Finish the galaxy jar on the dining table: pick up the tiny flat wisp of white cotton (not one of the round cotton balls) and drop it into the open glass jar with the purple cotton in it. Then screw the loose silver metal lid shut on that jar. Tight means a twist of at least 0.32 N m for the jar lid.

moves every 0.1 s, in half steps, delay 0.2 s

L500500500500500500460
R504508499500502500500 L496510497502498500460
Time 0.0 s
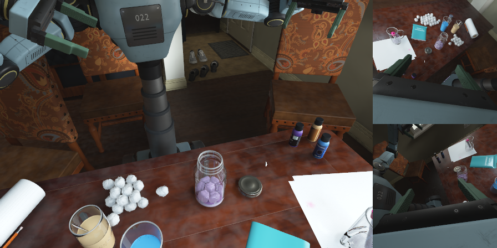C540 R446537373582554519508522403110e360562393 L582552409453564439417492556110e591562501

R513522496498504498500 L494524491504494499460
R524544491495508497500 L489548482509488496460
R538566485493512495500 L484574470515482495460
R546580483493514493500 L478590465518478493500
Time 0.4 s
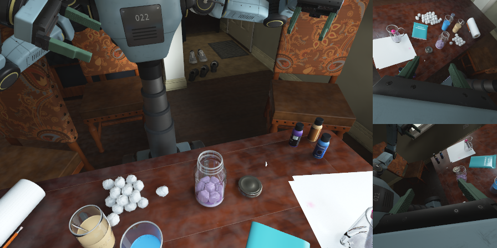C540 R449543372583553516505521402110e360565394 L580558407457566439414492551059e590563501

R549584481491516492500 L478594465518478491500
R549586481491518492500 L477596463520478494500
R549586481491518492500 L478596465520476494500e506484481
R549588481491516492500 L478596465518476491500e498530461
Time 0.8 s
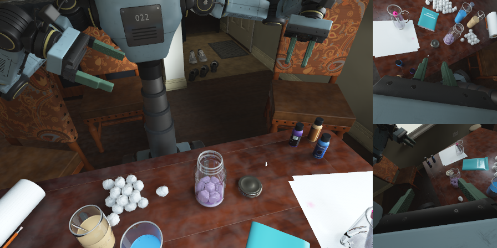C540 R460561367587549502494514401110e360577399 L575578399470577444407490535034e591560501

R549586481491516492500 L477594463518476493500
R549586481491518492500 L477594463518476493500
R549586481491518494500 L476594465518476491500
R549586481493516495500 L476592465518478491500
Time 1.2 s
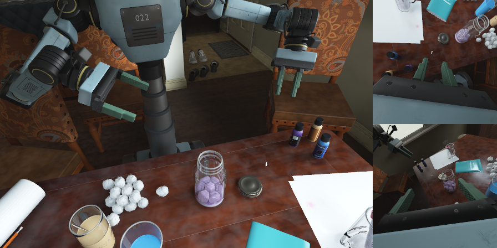C540 R471580363589543488483509402110e364589404 L571600391484586451402491516034e589570490

R547586481493516493500 L478594465516482493500
R547588481493516493500 L478596465515482495500
R547588481491516494500 L480594467516480493500
R545588480491516494500 L484592468516480493500
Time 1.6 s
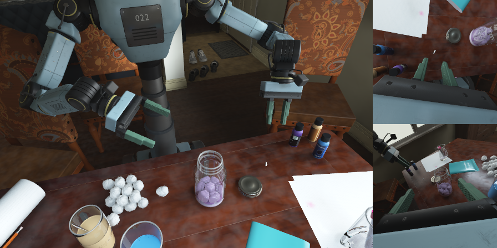C540 R481599359589537475471505404110e371600410 L566621383495592461400495499034e582583477

R545588480493516493500 L488592469513482495500
R542588482495512495500 L493576476509488496500
R538586483496508497500 L497554485
R529572487 L500528492
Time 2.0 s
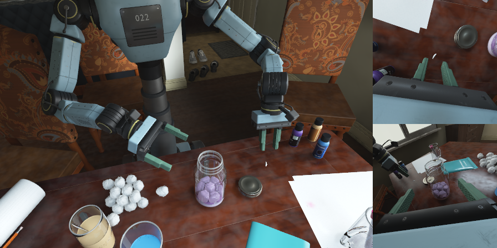C540 R491619355588532464462501408110e382609417 L563640377504596471401500486034e573592466

R520550492 L500510498
R509526494
R503510496 L500500500
hold
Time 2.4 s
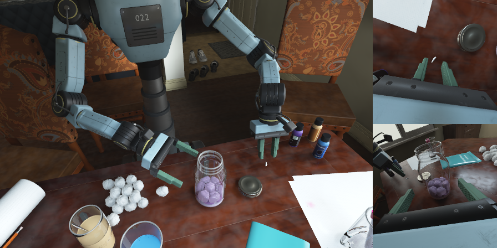C540 R496630353587531462460500408110e387610417 L563644375504596471401500486034e572593465

hold
hold
R511504496 L501514496
R525508489 L504528493
R540512482 L504532491
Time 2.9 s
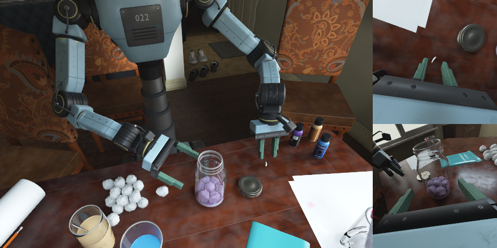C540 R497631352587531462460500408110e389610416 L563645375504596471401500486034e571593465

R552514476 L504530491
R556516475 L502524492
R554516476 L501518494
R543514480 L501510496
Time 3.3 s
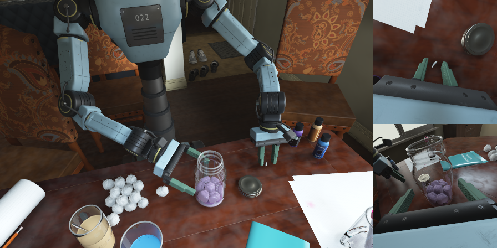C540 R506633348587531462460501408110e396608413 L564651373504596471401500486034e569595464

R529510486
R514506491
hold
hold
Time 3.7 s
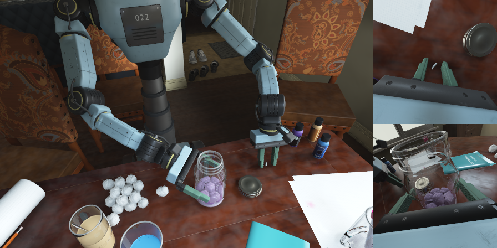C540 R515636344587531462460501408110e408603409 L564652373504596471401500486034e569595463

hold
L500504500500500500484
R500502500500500500460 L498502500500500500472
R500502500498500500460
R500500500500500500460
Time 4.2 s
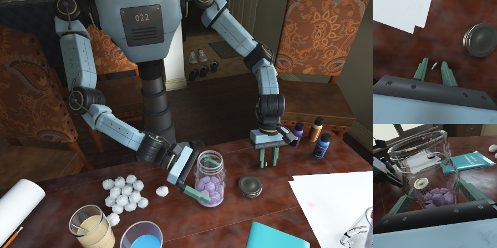C540 R515636344587531462460501408100e408603409 L564652373505596471401501486019e568595463

R502500500500500500460
R502500500500500500490 L498500500
R502500500500500500490 L496488499
R502500500500500500490 L495470497
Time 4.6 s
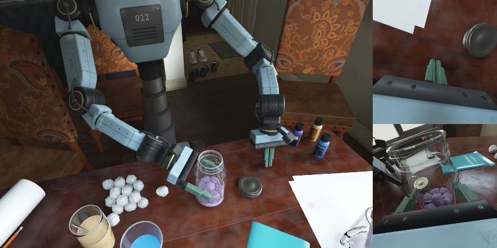C540 R514636344587531462460500408090e408603409 L563652373505596471401500486002e569595463

L482446486
L464430478500502500500
L452422474498504500500
L450420474498506500500
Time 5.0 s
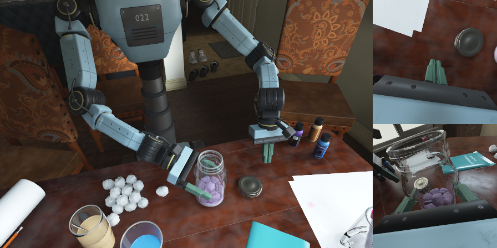C540 R515636344587531462460500408090e408603409 L559642370504596471401500486002e569593460

L449420471e482486458
L449420471500504502500e479486453
L449420471498504502500
L447424471498506500500
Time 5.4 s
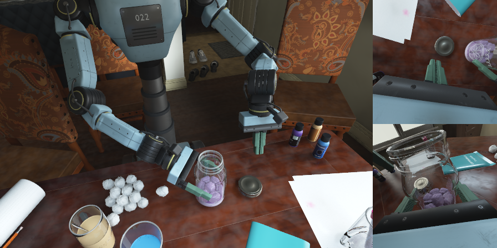C540 R515636344587531462460500408090e409603409 L547624364503595469401500490002e566589451

L439432467
L432442462500504500500
L425458458498506500500
L417476455498506500500
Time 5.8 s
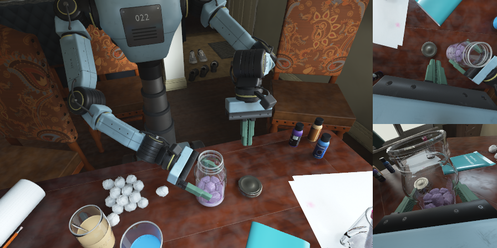C540 R515636344587531462460500408090e408603409 L534608357502595468400500493002e559584439

L417492457498506500500
L421504458496506499500
L441508468
L463504480498504502500
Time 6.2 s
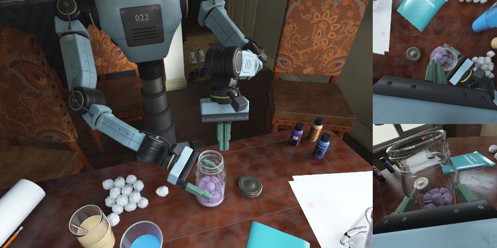C540 R515636344587531462460500408090e409603409 L516606347501594467400500498002e547581428

L483502493
L496502497500500500500
hold
hold
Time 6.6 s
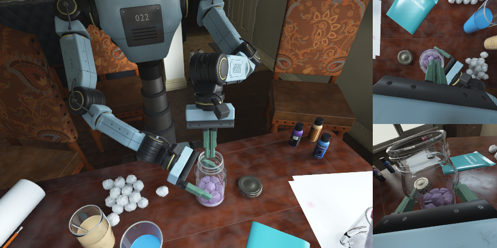C540 R515636344587531462460500408090e408603409 L511607345500594466400500499002e543580426

R500500500
hold
hold
L502512500
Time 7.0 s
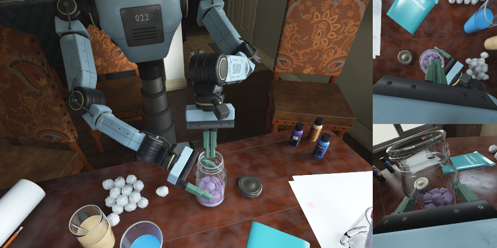C540 R515636344587531462460500408090e408603409 L511606345500594466400500499002e543580426

L504524501e496516507
L504528501
L502524500500500500514
L502516500
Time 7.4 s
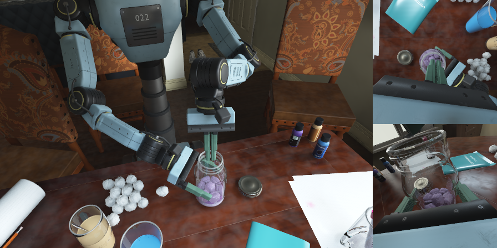C540 R515636344587531462460500408090e408603409 L511611345500594466400500499002e543582427

hold
hold
hold
hold
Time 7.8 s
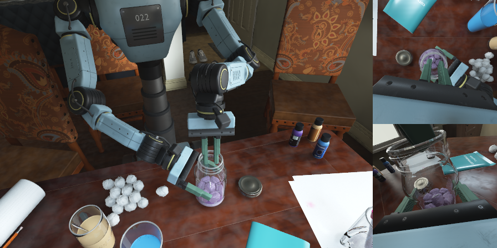C540 R515636344587531462460500408090e409603409 L512613345500594466400500499016e543583427

hold
hold
L500486500
L504470501
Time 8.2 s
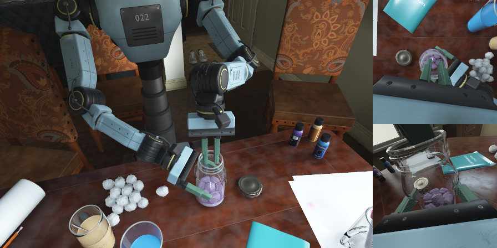C540 R515636344587531462460500408090e409603409 L512613345500594466400500499016e543583427

L525460507500502500500
L552460515500504500500
L575476521500506500500
L587496526502508500540
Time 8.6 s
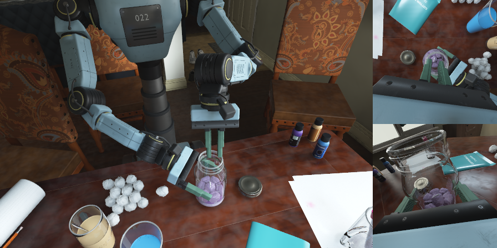C540 R515636344587531462460500408090e409603409 L517605346500594466400500501016e548580428

L588516528502508500540
L583532525502510500540
L565558519500508500540e530524543
L546578513500506500540e515534538
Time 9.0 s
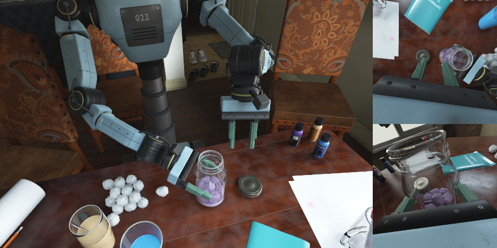C540 R515636344587531462460500408090e408603409 L536607352498594467400500507053e560581437

L525590509500504500530
L513594505500504500500
L507594504
L506586501500502500500
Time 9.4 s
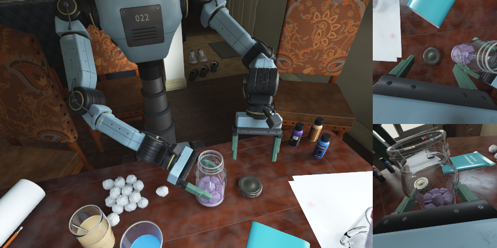C540 R515636344587531462460500408090e408603409 L543627354496594468401500511098e561588444

L504564501500504500500
L504540503
L502520502
hold
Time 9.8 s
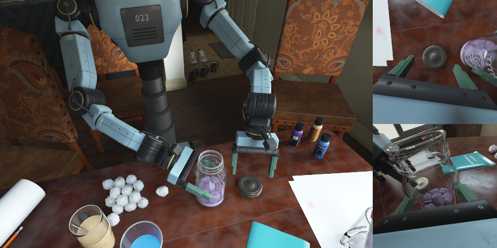C540 R515636344587531462460500408090e408603409 L545641354495595468401500514098e559592446

hold
hold
hold
L499510496
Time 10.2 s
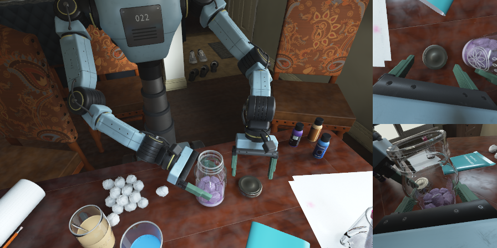C540 R515636344587531462460500408090e408603409 L544642354496595468401500513098e559592446

L498522491
L495534487
L495538485
L496532489
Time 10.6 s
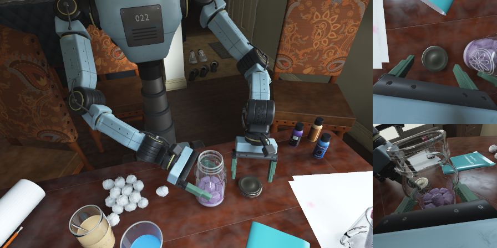C540 R515636344587531462460500408090e408603409 L544647353495595468401500513098e557593444

L497522493
L501512496
hold
hold
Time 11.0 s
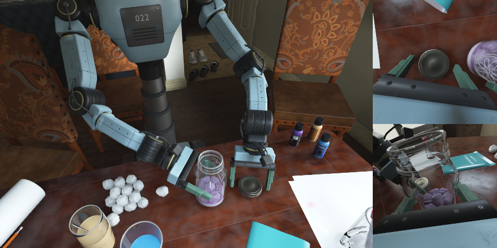C540 R515636344587531462460500408090e408603409 L544652351496595468401500513098e554594443

L500498500500500500460
L500500500500500500460
L500500500500500500460
L500500502500500500460
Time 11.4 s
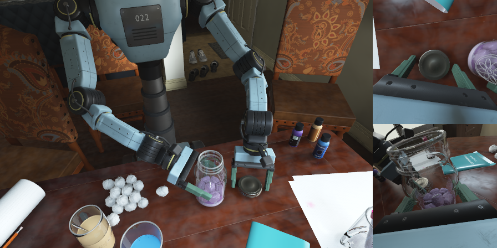C540 R515636344587531462460500408090e408603409 L544652351496595468401500513076e554594443

L500500502500500500490
L500500500500500500490
L500500500500500500490
hold
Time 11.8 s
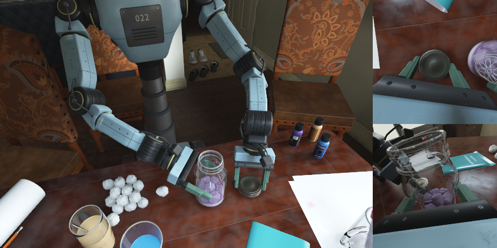C540 R515636344587531462460500408090e408603409 L544652351496595468401500513072e554594443

L500500500
hold
hold
hold
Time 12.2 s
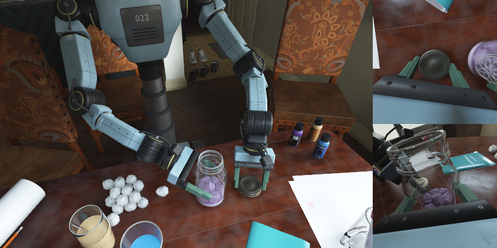C540 R515636344587531462460500408090e408603409 L544652351496595468401500513072e554594443

hold
L500484500
L500464500500498500500
L502434498500488500500
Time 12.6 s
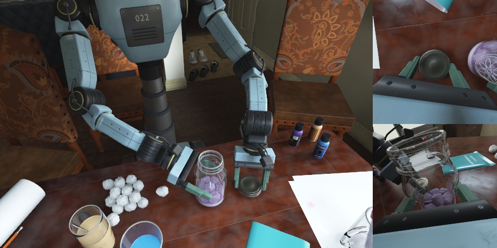C540 R515636344587531462460500408090e408603409 L543651351496595468401500513072e555594443

L502412498500478500500
L502400498500472500500e508478489
L502398500502470500500e503476484
L500396500502468500500
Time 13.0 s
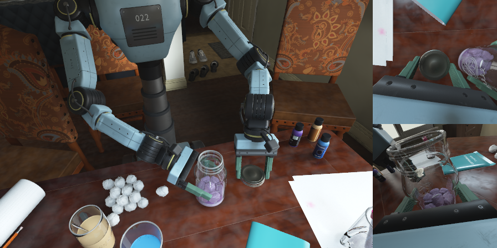C540 R515636344587531462460500408090e409603409 L544633351500594467400500499072e558590442

L494400499502468500500
L475414493500466498500e489464463
L453432491500466498500e488454459
L427458487502466500500e474458456
